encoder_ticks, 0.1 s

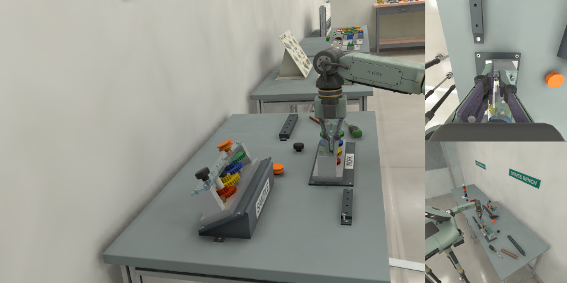R joints -76 106 73 107 70 101 70, 647 148 113, 0 0 -100, 96 -28 0, 8. Torso joints 604. Base. Camera 915 1337 568, 5 -95 -32, -99 -2 -11
1183,3251,2879,3270,2842,3195,2849,8,604,0,0,2048

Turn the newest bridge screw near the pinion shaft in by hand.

1190,3246,2878,3266,2847,3198,3168,0,605,0,0,2048
